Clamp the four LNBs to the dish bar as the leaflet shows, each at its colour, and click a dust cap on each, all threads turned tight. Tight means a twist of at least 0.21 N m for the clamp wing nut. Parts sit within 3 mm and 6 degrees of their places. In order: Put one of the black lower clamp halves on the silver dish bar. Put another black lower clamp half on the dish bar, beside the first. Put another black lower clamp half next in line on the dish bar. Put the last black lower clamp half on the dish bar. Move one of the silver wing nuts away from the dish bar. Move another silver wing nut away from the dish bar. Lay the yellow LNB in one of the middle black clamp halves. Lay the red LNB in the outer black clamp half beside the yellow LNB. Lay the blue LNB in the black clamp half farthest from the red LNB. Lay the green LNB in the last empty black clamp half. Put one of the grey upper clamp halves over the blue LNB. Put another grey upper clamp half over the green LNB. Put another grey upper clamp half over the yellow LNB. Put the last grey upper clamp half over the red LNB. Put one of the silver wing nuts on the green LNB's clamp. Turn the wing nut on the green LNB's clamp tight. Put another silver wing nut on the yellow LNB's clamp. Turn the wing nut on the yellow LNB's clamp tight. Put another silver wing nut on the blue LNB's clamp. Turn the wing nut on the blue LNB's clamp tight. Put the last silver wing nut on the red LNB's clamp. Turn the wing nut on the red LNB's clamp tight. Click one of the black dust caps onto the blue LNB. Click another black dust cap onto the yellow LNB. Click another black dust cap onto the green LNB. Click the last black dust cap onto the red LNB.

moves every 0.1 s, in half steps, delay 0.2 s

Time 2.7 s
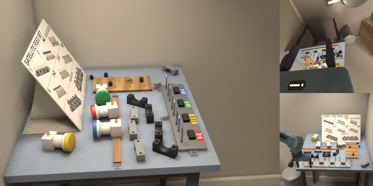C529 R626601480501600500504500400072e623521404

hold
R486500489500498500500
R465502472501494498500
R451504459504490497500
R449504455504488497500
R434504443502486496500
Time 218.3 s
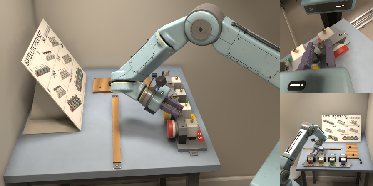C529 R530649483585537462459501409029e542575481

hold
hold
R499500498
R499496498
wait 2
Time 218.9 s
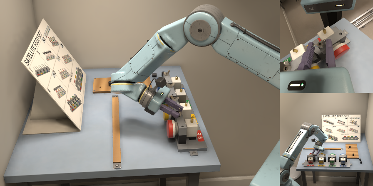C529 R530650483585536462459501409029e542575481

R499498498
R500502500
R500504500
R500502500500500500511
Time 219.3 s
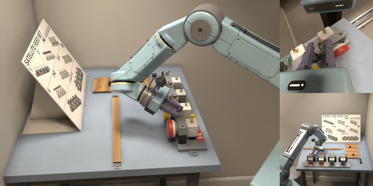C529 R530649483585537462459501409029e542575481

R499502498500500500500
R497502497
hold
hold
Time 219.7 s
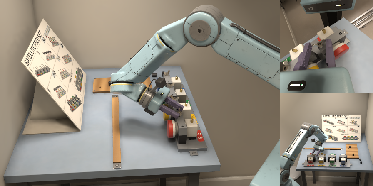C529 R530650482585536462459501409040e542575481

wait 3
R500498500507500518500
R500498500516500537500
R499496498521500543500
R496498498522500547500
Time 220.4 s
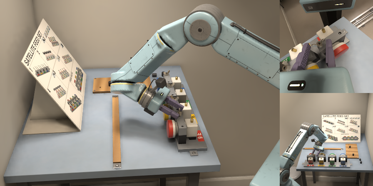C529 R529650482583541463459501409040e543573480

R497498500523500551500
R498496501525500553500
R497496500525500553500
R497498500525500553500
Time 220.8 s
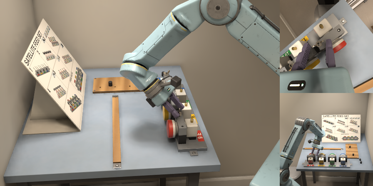C529 R529650482562573472458501409040e552556474

R500496500525500553500
R498498501523500551500
R497498503523498551500
R488500508518496540500
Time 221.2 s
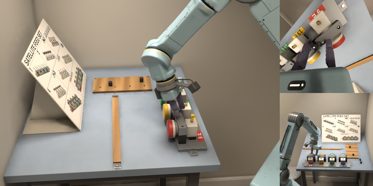C529 R529649482528595488458501409040e566541467

R472500516510490521500
R471500533502484506500
R489500555500482500500
R517500557500484500500
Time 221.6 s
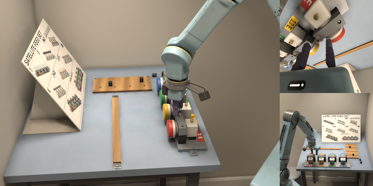C529 R526649484501600500461501408040e574535464

R544500541501484502500
R557500514500482500500
R558500481500482500500
R537500460500484500500
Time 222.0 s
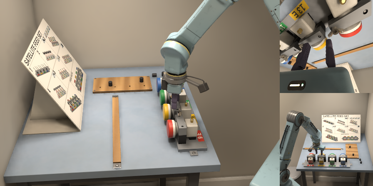C529 R529649494500600501473501404040e576535470

R502498451500484500500
R473500454500484500500
R460502469500484500500
R460500490500484500500
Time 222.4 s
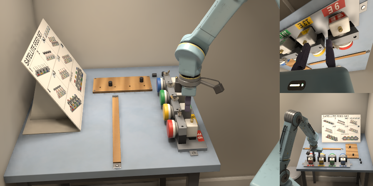C529 R537649488500600500485500401040e580532468

R460500511500484500500
R471502528500484500500
R490502540500482500500
R510500542500484500500
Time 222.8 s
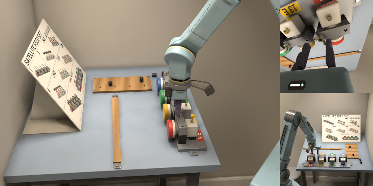C529 R528649484500600501499501400040e576534468

R529500533500484500500
R539500511500484500500
R542500490500484500500
R530500471500482500500
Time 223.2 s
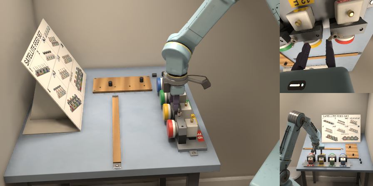C529 R529649492500600500512500401040e577535473

R511500458500482500500
R490500458502484499500
R471500467500484500500
R458502486500484500500
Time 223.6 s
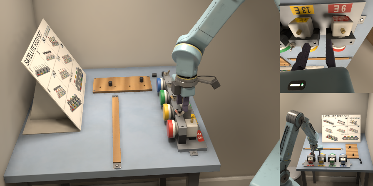C529 R535649488500600500523500403040e581533471

R458500510500484500500
R468500528500482500500
R487500543500482500500
R507500542500484500500
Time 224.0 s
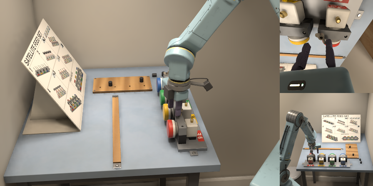C529 R527649484501600501537501407040e577535471

R529502528500484500500
R533500514500486500500
R521500506
hold
